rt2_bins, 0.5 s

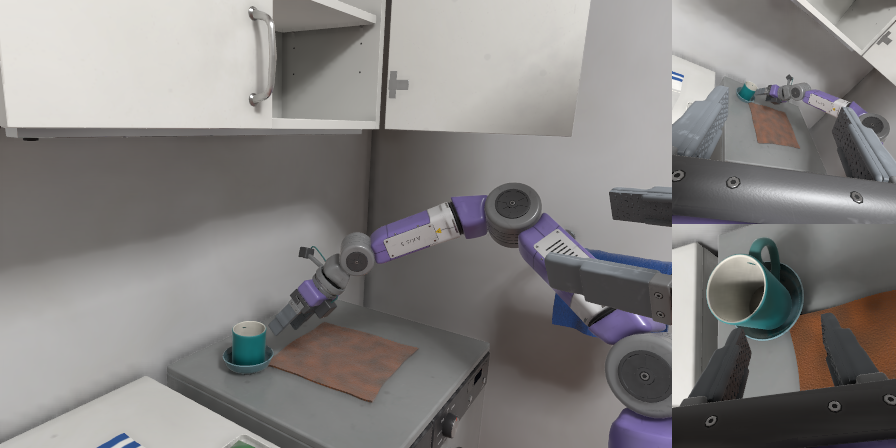R 597 -490 100, 63 -15 -76, -46 -86 -21, 64. L 291 77 444, 59 -81 -7, -71 -56 42, 94. Camera 501 447 529, 0 -98 -22, -100 -1 3

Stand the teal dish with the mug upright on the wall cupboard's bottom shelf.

0 124 110 125 146 97 91 218 128 128 128 128 128 128 0
